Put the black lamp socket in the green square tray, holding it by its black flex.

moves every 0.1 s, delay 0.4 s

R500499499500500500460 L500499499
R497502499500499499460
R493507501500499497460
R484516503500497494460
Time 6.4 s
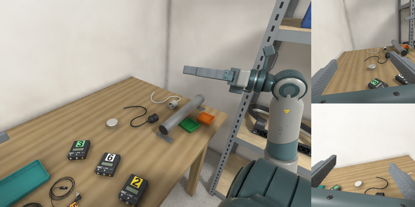C535 R532555380415507552550540577128e603631323 L395573330555507583583502445128e350568189

R475526506501495490464
R467534508501492485500
R464539509501490481500
R463540508500489479500
R465540508500489479500
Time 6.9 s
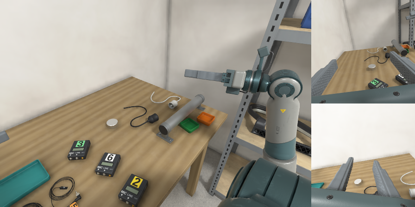C535 R529559381414511550550538578040e603631323 L395573330555507583583502445128e350568189

R466539507500489478500
R468538507501489478500
R469537507501489478500
R470537507501489478500
R470538507500489478500
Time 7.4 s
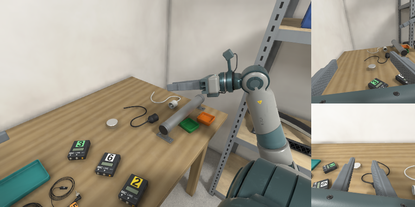C535 R514574384413533538546525585041e606624327 L395573330555507583583502445128e350568189

R470539508500489478500
R473538507501490480500
R476535506501491482500
R479532506501492485500
R481530506501493486500
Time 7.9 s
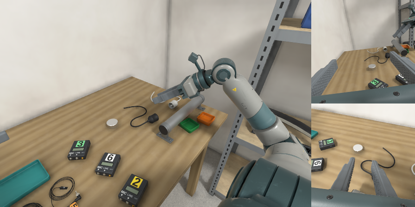C535 R501590388422558525538511592041e610608339 L395573330555507583583502445128e350568189

R482531506501494488500
R484531506501495489500
R486526504500496492500
R489519502
R494511500
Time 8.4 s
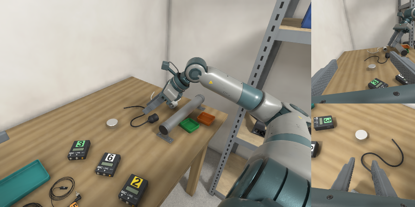C535 R491605390436575516527502596041e609586351 L395573330555507583583502445128e350568189

hold
hold
hold
hold
hold
